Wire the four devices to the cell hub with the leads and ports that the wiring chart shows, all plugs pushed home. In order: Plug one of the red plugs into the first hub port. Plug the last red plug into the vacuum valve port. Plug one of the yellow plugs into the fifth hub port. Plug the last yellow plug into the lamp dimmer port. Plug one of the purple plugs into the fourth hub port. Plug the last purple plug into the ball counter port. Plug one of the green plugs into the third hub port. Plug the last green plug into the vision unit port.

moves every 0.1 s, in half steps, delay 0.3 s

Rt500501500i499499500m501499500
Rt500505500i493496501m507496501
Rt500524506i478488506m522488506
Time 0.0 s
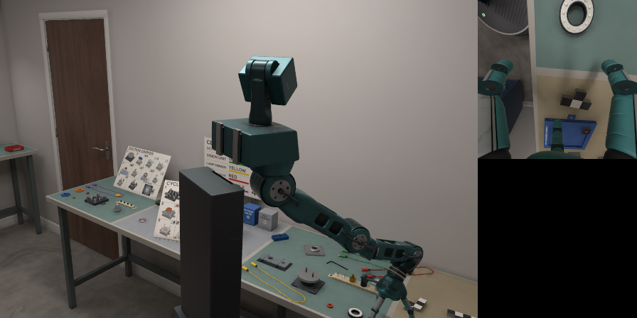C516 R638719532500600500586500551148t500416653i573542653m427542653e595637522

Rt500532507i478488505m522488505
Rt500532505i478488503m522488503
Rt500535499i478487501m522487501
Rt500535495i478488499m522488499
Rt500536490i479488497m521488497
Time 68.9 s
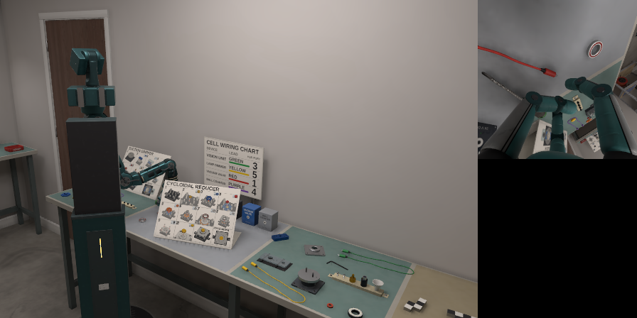C516 R396716763453588500412453499029t500522624i520512652m480512653e352668728

R500552500497514501500
R503552499498510499500
R502542501
R500528500
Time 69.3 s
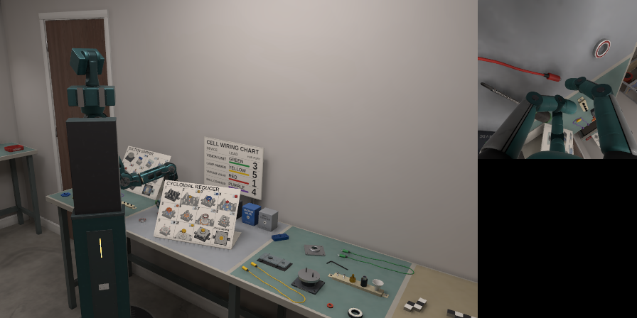C516 R396724763452588503412452507029t500522624i520512652m480512653e351668728

R498516499
hold
R498502499500502500500
R500500500
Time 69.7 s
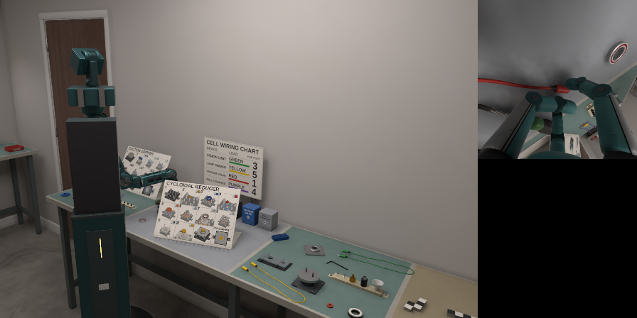C516 R396731763453588504412453509029t500522624i520512652m480512653e351669728

hold
Ri491495500m509495500
Ri491495501m510494500
Ri490494500m510494500
hold
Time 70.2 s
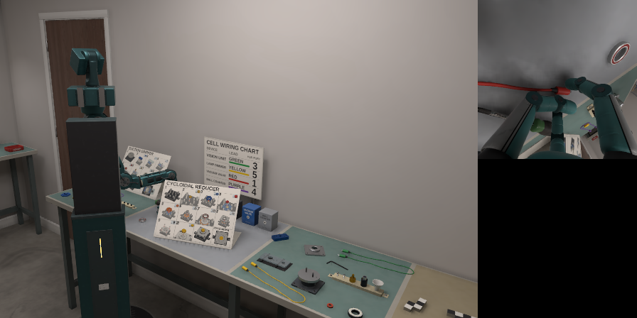C516 R396731763453588504412453509029t500522624i520512652m480511653e351669728

Ri492495498m508495498
Ri488493495m512493495
Ri485491493m515491493
Ri483490491m517490490
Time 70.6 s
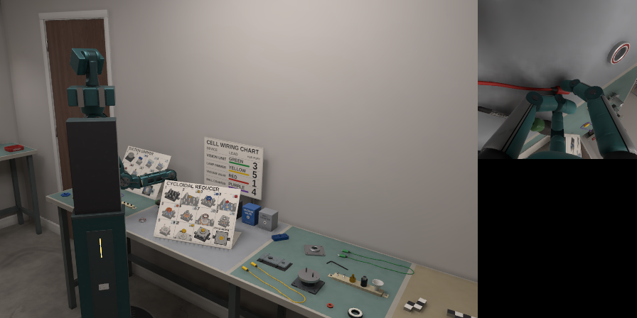C516 R396731763453588505412453509018t500522624i513508654m487507654e351669728

Ri482490489m519489488
Ri481489488
hold
hold
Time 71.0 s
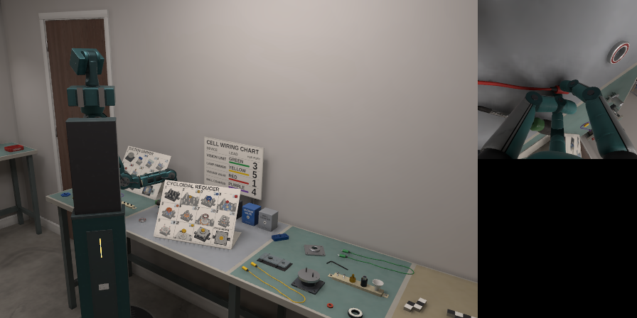C516 R396731763453588505412453509016t500522624i512507654m488507654e351669728

Ri508504500m492504500
Ri509505499m491505499
Ri509505499m491505499
Ri509505500m491505500
Ri503502500m497502500
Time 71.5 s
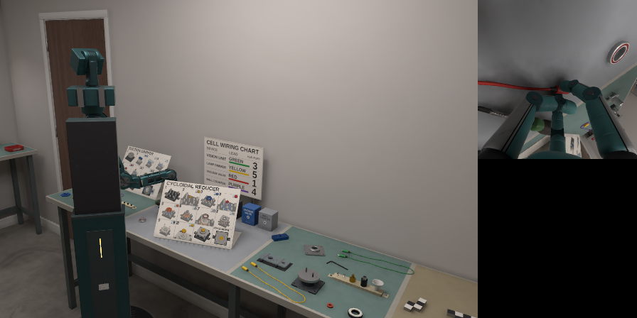C516 R396731763453588505412453509019t500522624i513508654m487508654e351669728

Rm500500499
Ri498499499m502499499
hold
hold
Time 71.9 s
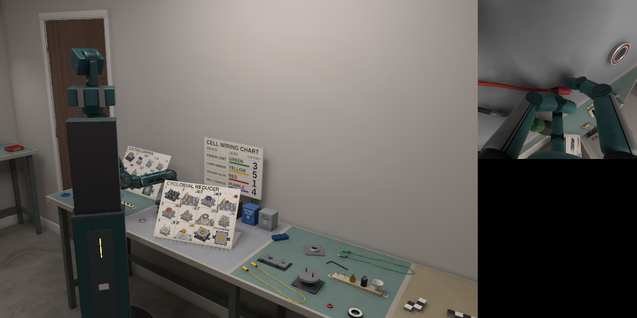C516 R396731763453588504412453509032t500522624i522513653m478513653e351669728

R499502502500498500500
R499504502500496500500
R499502502
hold
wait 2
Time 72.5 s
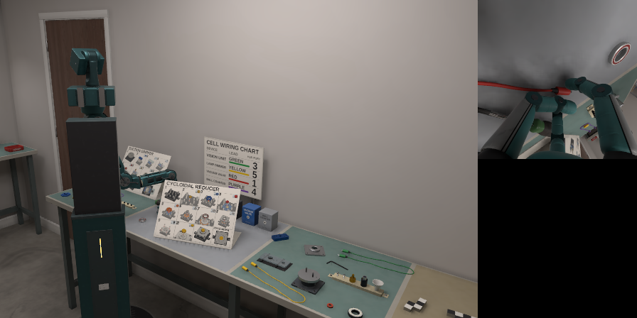C516 R396732763453588504412453508030t500522624i520512652m480512653e351669728

Ri491495501m509495501
hold
Ri490494500m510494500
Ri489493498m511494498
Ri488493497m513493497
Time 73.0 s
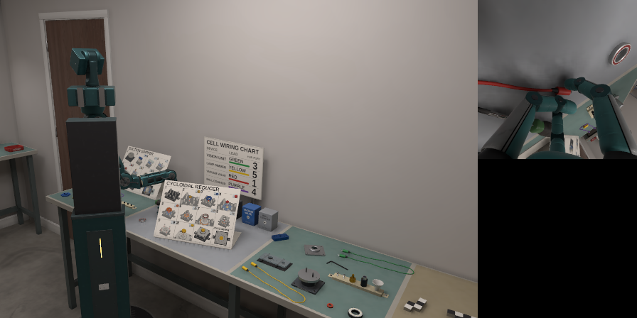C516 R396731763453588504412453508024t500522624i516509654m482510654e351668728

Ri487493496m512493496
Ri485491493
Ri483490490
Ri485491490
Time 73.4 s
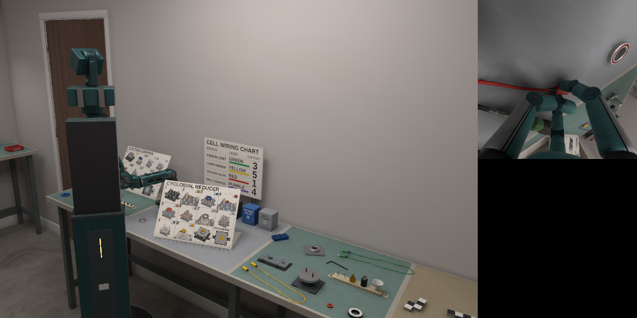C516 R396731763453588504412453508018t500522624i511507655m486508656e351668728

Ri487492491
Ri488493492
Ri490494492
hold
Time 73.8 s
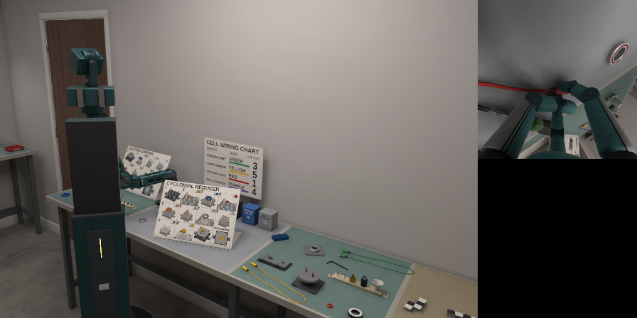C516 R396731763453588504412453508016t500522624i509505654m486508656e352668728

Ri491495493
Ri490494493
hold
Ri488493494
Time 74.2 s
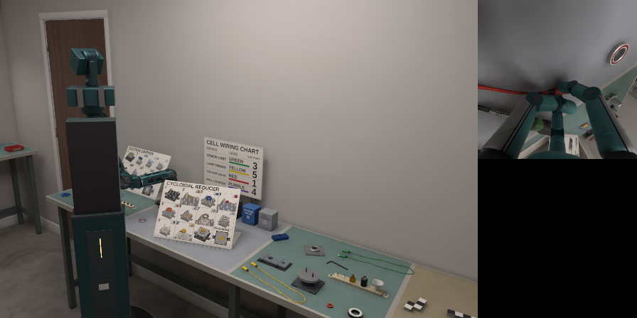C516 R396731763453588504412453507017t500522624i510506652m486508656e351668728

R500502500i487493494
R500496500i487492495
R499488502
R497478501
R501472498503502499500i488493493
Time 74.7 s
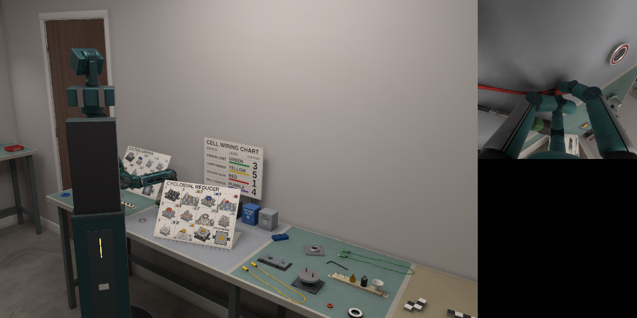C516 R396731763453588504412453507017t500522624i509505653m485508656e351669728

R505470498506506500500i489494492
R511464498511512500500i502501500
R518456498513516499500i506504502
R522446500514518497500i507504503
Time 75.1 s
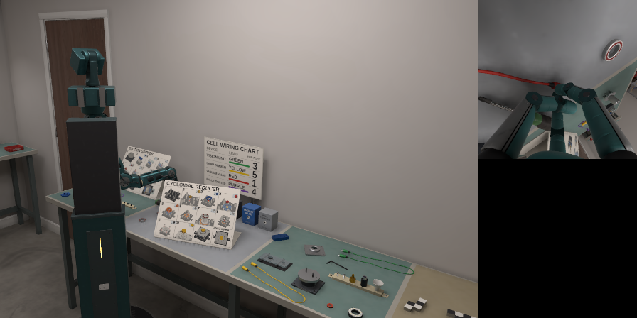C516 R396726763454588505412453508007t500522624i501501650m490506654e351669727

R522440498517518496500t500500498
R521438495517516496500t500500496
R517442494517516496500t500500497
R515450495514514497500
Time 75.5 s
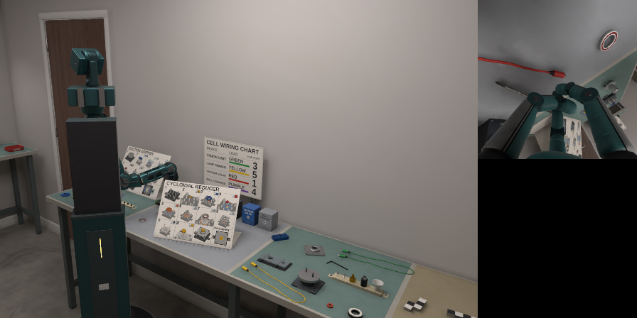C516 R400716763457588519412454514009t500522624i508504652m493504653e352669725

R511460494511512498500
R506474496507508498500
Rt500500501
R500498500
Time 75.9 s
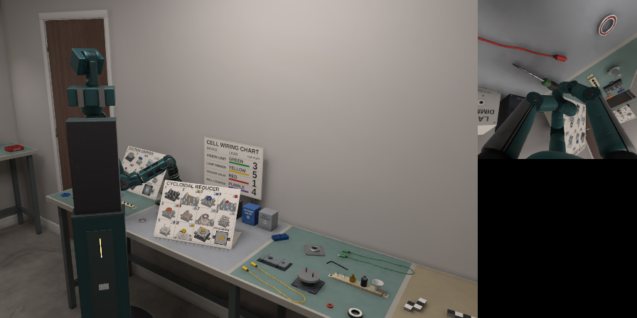C516 R404704762463586534413455518009t500522621i509505652m495503652e352669723

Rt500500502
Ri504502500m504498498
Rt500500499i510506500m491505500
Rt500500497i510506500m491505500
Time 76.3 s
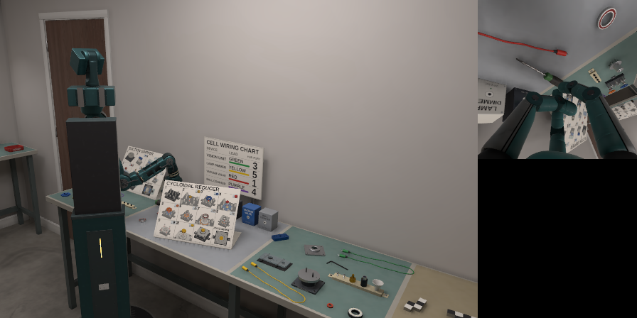C516 R404702762464586537413455520009t500522622i509505652m495503652e353669723

Rt500500498m491505500
Rm489506501
Ri502501500
Rt500500501
